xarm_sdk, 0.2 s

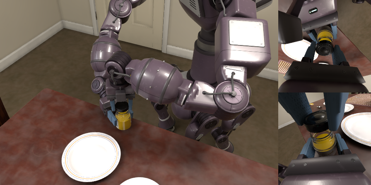R 594 310 43, -22 96 -17, 98 22 0, 59. L 595 316 116, 0 2 -100, -97 25 0, 49. Camera 750 960 767, -24 -70 -67, -94 33 -1
right.set_servo_cartesian([593.6, 310.0, 43.0, 179.9, -79.9, 102.8])
right.set_gripper_position(537)
left.set_servo_cartesian([594.5, 316.1, 116.1, 179.9, 1.1, -104.7])
left.set_gripper_position(447)

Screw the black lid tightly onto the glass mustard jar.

right.set_servo_cartesian([593.5, 310.2, 43.0, 180.3, -79.9, 102.4])
right.set_gripper_position(448)
left.set_servo_cartesian([593.5, 313.3, 104.1, 180.0, 1.0, -104.8])
left.set_gripper_position(357)
